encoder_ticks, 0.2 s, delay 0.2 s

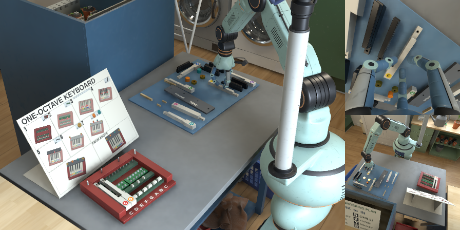R joints 20 45 93 1 38 -116, 509 -192 48, 0 -1 -100, -8 100 -1, 26, tips 0 -21 146, 18 10 147, -18 10 147. Torso joints 320. Base. Camera -576 1213 1140, 57 -57 -59, -70 -71 1
2277,2559,3108,2064,2483,733,26,0,-21,146,18,10,147,-18,10,147,320,0,0,2048

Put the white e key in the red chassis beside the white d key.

2275,2564,3110,2064,2475,736,26,0,-21,146,19,10,147,-18,10,147,320,0,0,2048
